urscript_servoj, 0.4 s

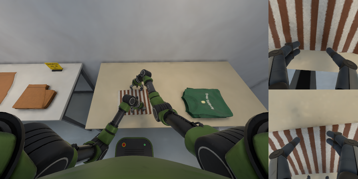R joints -13 30 60 -140 83 -82, 627 -23 843, 0 0 -100, 4 -100 0, 72, tips 0 -45 146, 12 44 146, -12 44 147. L joints -30 -3 104 34 -79 122, 399 -34 842, 0 0 -100, 3 -100 0, 72, tips 0 45 146, 12 -44 147, -12 -44 147. Torso joints 670. Base. Head 0 57. Camera 104 0 1662, 54 0 -84, 0 -100 0
servoj([-0.2263, 0.5182, 1.0546, -2.4489, 1.4470, -1.4264]) # right
rq_move(109) # right
set_thumb([0.000, -0.045, 0.146]) # right
set_index([0.012, 0.044, 0.146]) # right
set_middle([-0.012, 0.044, 0.147]) # right
servoj([-0.5304, -0.0481, 1.8183, 0.5849, -1.3796, 2.1355]) # left
rq_move(110) # left
set_thumb([0.000, 0.045, 0.146]) # left
set_index([0.012, -0.044, 0.147]) # left
set_middle([-0.012, -0.044, 0.147]) # left
set_torso([0.670])
set_base([0.000, 0.000, 0.0000])
set_head([0.0013, 1.0018])

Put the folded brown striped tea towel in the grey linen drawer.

servoj([-0.2264, 0.5156, 1.0666, -2.4497, 1.4533, -1.4200]) # right
rq_move(107) # right
servoj([-0.5309, -0.0458, 1.8269, 0.5835, -1.3875, 2.1417]) # left
rq_move(108) # left
set_middle([-0.012, -0.045, 0.147]) # left
set_torso([0.659])
set_base([0.000, 0.000, 0.0001])
set_head([-0.0012, 1.0033])
